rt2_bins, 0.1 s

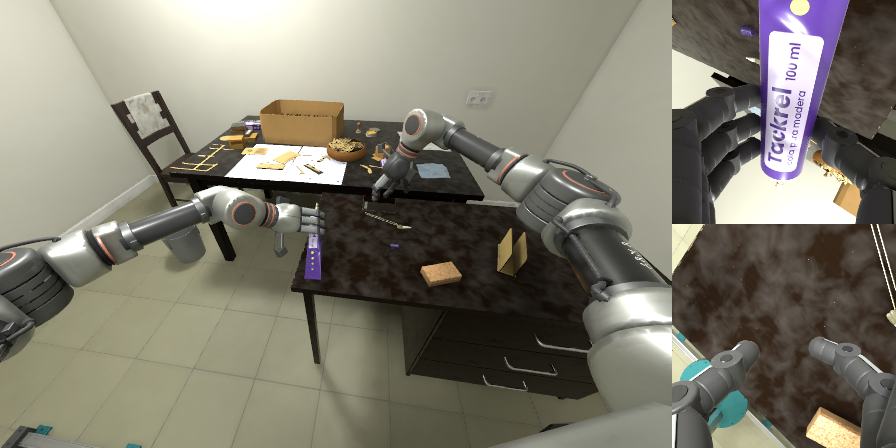R 725 -275 937, 15 29 -95, 49 -85 -18, 36, tips 0 -28 145, 23 97 134, 0 26 146, -23 103 129. L 641 -47 915, 34 -71 -62, 54 69 -48, 34, tips 0 28 145, 23 -24 147, 0 -24 147, -23 -23 147. Base. Camera 133 -15 1361, 74 -14 -66, -18 -98 0

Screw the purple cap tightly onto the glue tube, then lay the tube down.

0 125 121 118 116 131 144 182 128 128 128 128 128 128 128 128 128 128 128 128 124 112 130 117 110 121 216 128 128 128 128 128 128 128 128 128 128 128 128 128 128 128
